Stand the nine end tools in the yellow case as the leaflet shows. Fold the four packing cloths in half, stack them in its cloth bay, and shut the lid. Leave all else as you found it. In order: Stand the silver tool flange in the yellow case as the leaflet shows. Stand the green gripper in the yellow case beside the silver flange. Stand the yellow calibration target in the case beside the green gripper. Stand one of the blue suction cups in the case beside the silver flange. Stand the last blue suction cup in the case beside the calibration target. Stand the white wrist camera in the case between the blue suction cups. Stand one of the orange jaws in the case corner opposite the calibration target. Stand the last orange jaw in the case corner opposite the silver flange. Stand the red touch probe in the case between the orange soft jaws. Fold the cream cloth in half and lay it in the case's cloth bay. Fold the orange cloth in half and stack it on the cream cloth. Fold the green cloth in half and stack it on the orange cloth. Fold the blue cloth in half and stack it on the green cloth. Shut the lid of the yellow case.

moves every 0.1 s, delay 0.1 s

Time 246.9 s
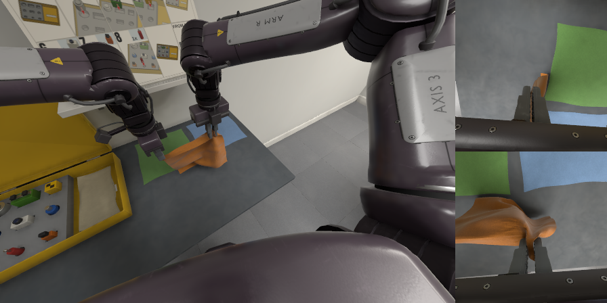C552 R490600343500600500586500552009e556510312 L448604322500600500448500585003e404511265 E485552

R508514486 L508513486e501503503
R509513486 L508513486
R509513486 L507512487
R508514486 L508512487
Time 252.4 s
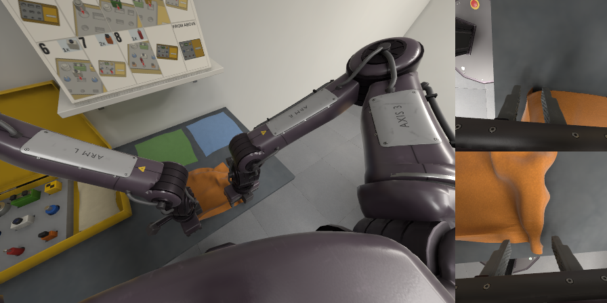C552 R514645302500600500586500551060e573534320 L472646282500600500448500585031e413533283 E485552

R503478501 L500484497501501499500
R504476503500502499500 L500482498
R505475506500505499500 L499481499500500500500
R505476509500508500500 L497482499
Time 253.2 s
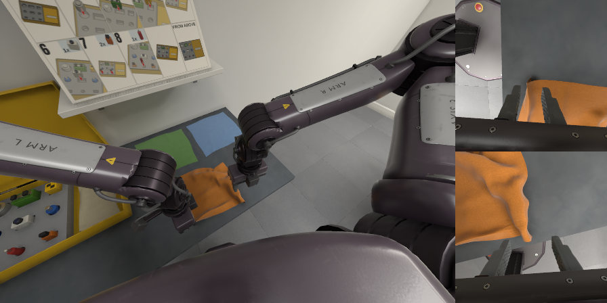C552 R518626309500600500594500534060e584525314 L470632282501600500449500586031e408523277 E485552

R502490514501514500500e503495496 L490486505
R502491513501514500500 L489487506
R502493513500514500500 L488488507
R502494512500514500500 L489489507
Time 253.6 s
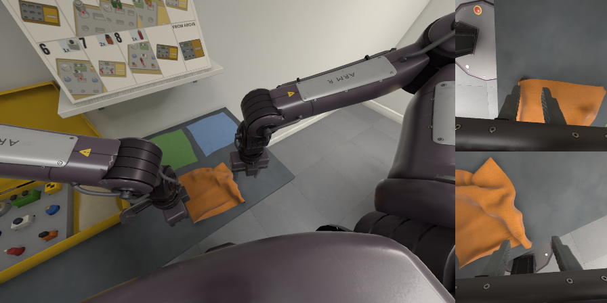C552 R519622315500600500599500515060e586523312 L466626285500600500449500586031e403519271 E485552

R502496511500512500500 L490491506
R501497509500509500500 L491493505
R501498506500507500500 L493495503
R501498503500504500500 L496497502
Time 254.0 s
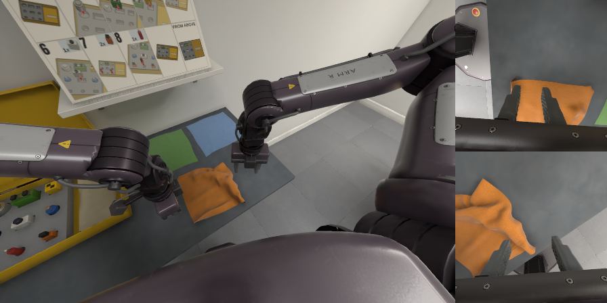C552 R519621320500600500600500496060e588524311 L461622288501600500449500586031e400518266 E485552

L499498501
R500499500501501500500 L500499500
hold
hold
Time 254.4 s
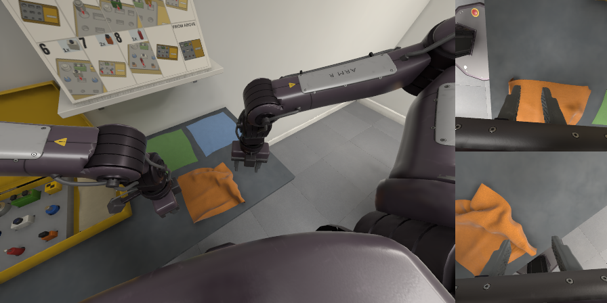C552 R520620321500600500600500493060e588524311 L460621289500600500449500586031e399517265 E485552

R497500501500501500460 L502501499500500500483
R493500504500503500460 L504503499
R490500508500505499460 L507505500
R487501512500507500500 L509507501
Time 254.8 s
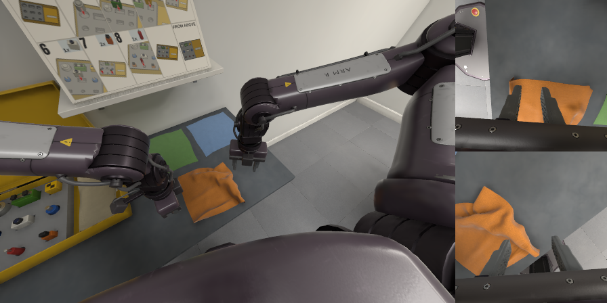C552 R518620322500600500600500490060e586524312 L461622289500600500449500586028e400518266 E485552

R484503514500509500460 L510509501
R482504515500511500473 L510511500
R481506516500512500500 L510512501
R482507516500512500500e477504508 L510512501
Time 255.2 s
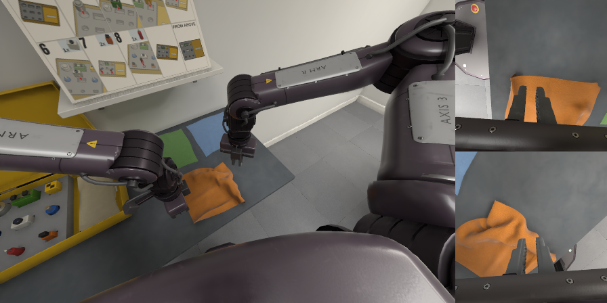C552 R511622329500600500597499477014e579525315 L465626289500600500449500586014e404520271 E485552

R483509515501512500500e478504507 L510513500e513506512
R483510514501512500500 L509513500
R484513514500512500500 L507514500
R485515513500513500500 L506515500500500500500
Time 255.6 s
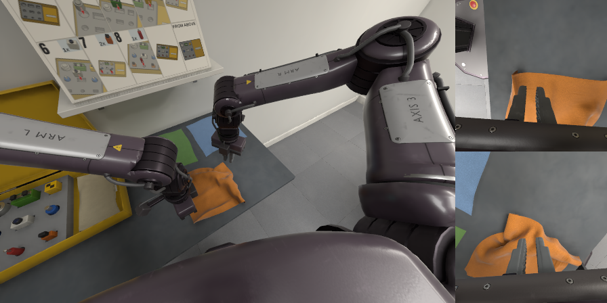C552 R503627337501600500590499457014e569527319 L470633290500600500449500586014e409523277 E485552

R486517511501514500500 L504515500
R488518510501515501500 L503515500
R491521508500515501500 L502515499
R494522505500515500500 L501516498
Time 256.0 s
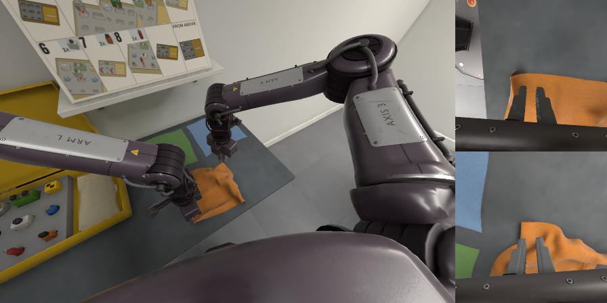C552 R497635342500600500579499438014e562533321 L472640290500600500449500586014e412527281 E485552

R495523503501513500500 L500516499
R496523502501510500500 L500515499
R499521501500506500500 L500513499e504506504
R500517499 L500510499
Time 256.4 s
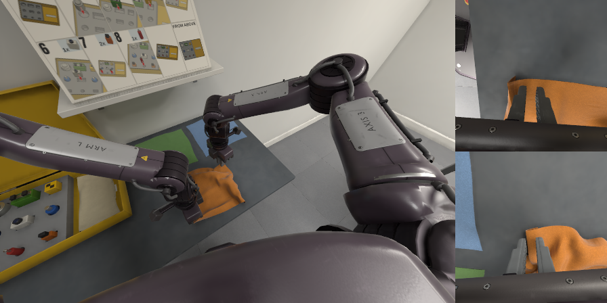C552 R495644343501600500567499426014e558541323 L472646290500600500449500586014e413533283 E485552

R500511499 L501506499
R501507499 L500504499
hold
R501502499
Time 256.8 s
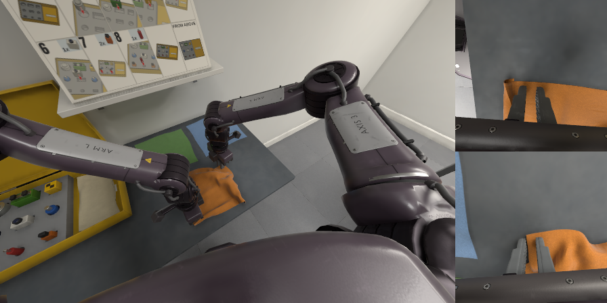C552 R495649344500600500566499425014e557544324 L472650290500600500449500586014e414534284 E485552

hold
hold
R500502503
R500502507e494499500
R500502509
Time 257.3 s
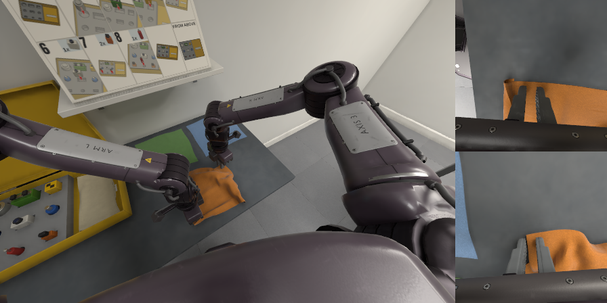C552 R495649345500600499566499425014e556545324 L472650291500600500449500586014e414534285 E485552

R500502510501500500500
R500502510
R500502510
R500502510
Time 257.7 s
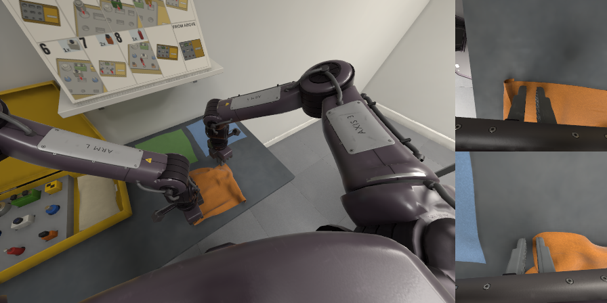C552 R495650348501600499566499425014e554544324 L472650291500600500449500586014e414534285 E485552

R500502510
R500502510
R500502510
R500502510
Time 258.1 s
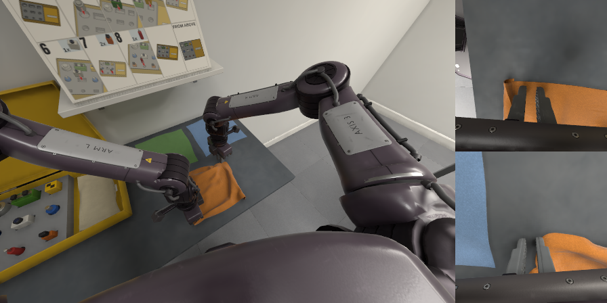C552 R494650353501600499566499425014e553545324 L472650291500600500449500586014e414534285 E485552

R500501510
R500501509
R500500509
R500500509
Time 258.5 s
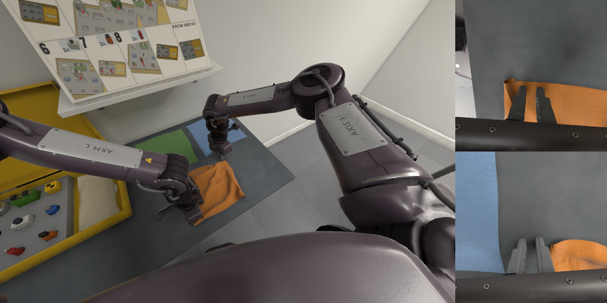C552 R494650356501600500566499425013e551545324 L472650291500600500449500586014e414534284 E485552

R500500509
R500500506
hold
hold
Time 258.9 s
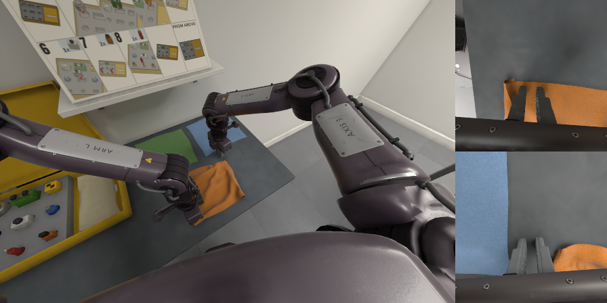C552 R494650360500600500566500425013e549546324 L472650291500600500449500586014e414534284 E485552

hold
R501497500 L498501496
R502493500 L496501493
R502488499500501500500 L494501491
R502485497 L493501490
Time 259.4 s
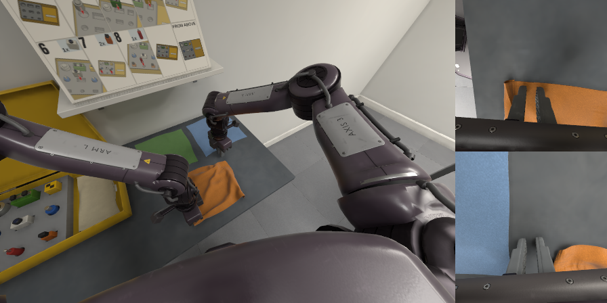C552 R494650360501600500566500425014e550545323 L472650290500600500449500586014e413534284 E485552

R503482496 L493501490
R505480497 L494501490
R506480496 L494501490
R507481494 L494501490
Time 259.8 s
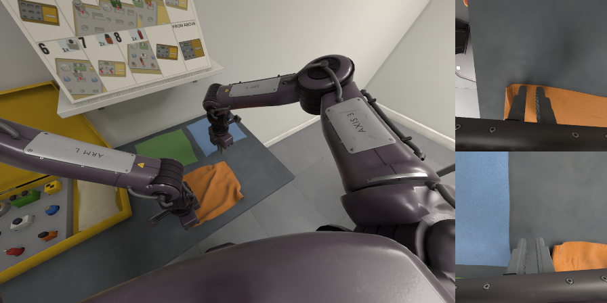C552 R495643360500600500565500424014e553541323 L469650287501600500449500586013e411534282 E485552

R508483492500499500500e511489498 L494501490
R509483491500498501500e513487497 L494502490
R510485489500498500500 L495502490
R510486488500498500500 L494501489e493507497
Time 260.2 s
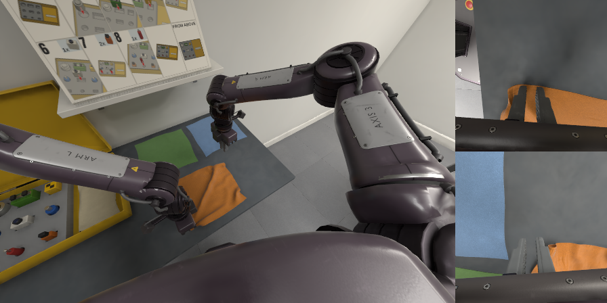C552 R499634357500600500566500425014e559535322 L467650284501600500448500586013e409534281 E485552

R510487487500497500500 L494501490e490510496
R510488486500497500500 L494501490e491509496
R510489485500497500500 L494501490e493506496
R511490485500497500500 L494501490e493504496
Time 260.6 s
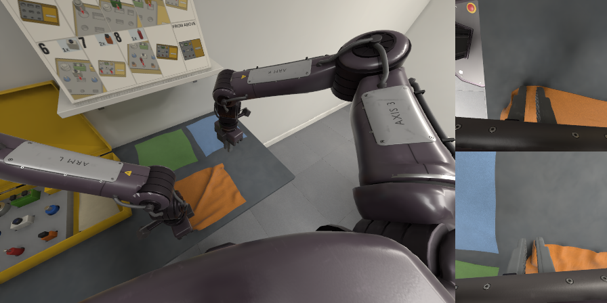C552 R504629352500600500569501428014e566531320 L465650280501600500449500586014e405536279 E485552

R512491484500496500500 L494501490e493505496
R512492484500496499500 L494501490e491508495
R511494484500496499500 L494501490e492509495
R510495484499496500500 L494501491e490508494
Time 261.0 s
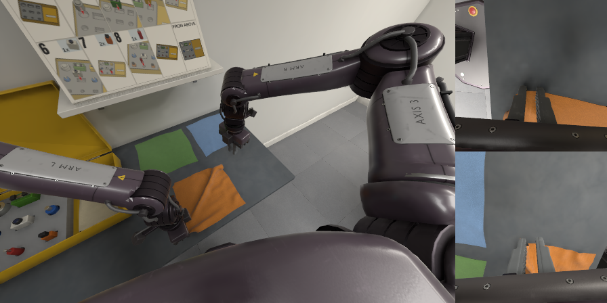C552 R509625345500600501573501432014e573529318 L463650277501600500449500586014e402538277 E485552

R510495486500497500500 L494501490
R508496488500497500500 L494501490
R505498491 L494501490e493505495
R503499494 L494501491e492509494
